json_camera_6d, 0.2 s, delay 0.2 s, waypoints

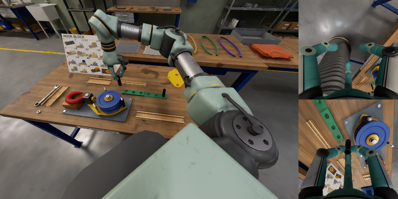R -180 -131 564, 0 64 77, -89 35 -30, 13, tips 0 -16 146, 13 7 146, -12 6 146. L -561 205 225, 0 64 77, -67 -57 47, 57, tips 0 36 138, 32 -18 138, -32 -18 138. Base. Head -37 50. Camera 1361, 0 -64 -77
{"right": {"position": [-0.180, -0.131, 0.564], "rotation": [0.465, 0.679, -0.569, -0.886, 0.354, -0.301], "gripper": 0.013, "thumb": [0.000, -0.016, 0.146], "index": [0.013, 0.007, 0.146], "middle": [-0.012, 0.006, 0.146]}, "left": {"position": [-0.561, 0.205, 0.225], "rotation": [-0.739, 0.518, -0.431, -0.674, -0.567, 0.474], "gripper": 0.057, "thumb": [0.000, 0.036, 0.138], "index": [0.032, -0.018, 0.138], "middle": [-0.032, -0.018, 0.138]}, "base": [0.000, 0.000, 0.000], "head": [-0.646, 0.871]}

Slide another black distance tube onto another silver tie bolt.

{"right": {"position": [-0.274, -0.124, 0.555], "rotation": [0.016, 0.766, -0.642, -1.000, 0.010, -0.014], "gripper": 0.000, "thumb": [0.000, -0.004, 0.140], "index": [0.000, -0.001, 0.139], "middle": [0.003, -0.004, 0.137]}, "left": {"position": [-0.562, 0.205, 0.225], "rotation": [-0.739, 0.518, -0.431, -0.674, -0.567, 0.474], "gripper": 0.057, "thumb": [0.000, 0.036, 0.138], "index": [0.032, -0.018, 0.138], "middle": [-0.032, -0.018, 0.138]}, "base": [0.000, 0.000, 0.000], "head": [-0.635, 0.871]}
